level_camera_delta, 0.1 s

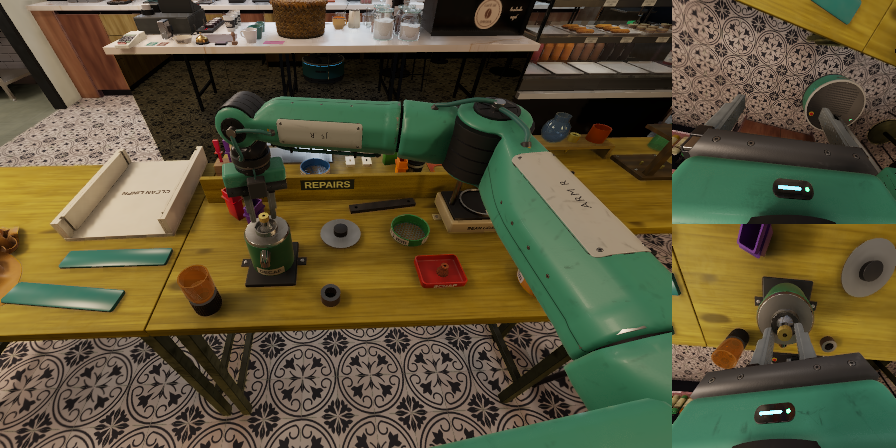R -155 416 459, -2 100 0, 96 2 29, 31. L -615 305 140, 0 100 0, 99 0 17, 110. Base. Head -10 44. Camera 579, 0 70 72, 100 0 0

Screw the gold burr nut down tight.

R500500500500445500500 L500500500500500500500 E501500
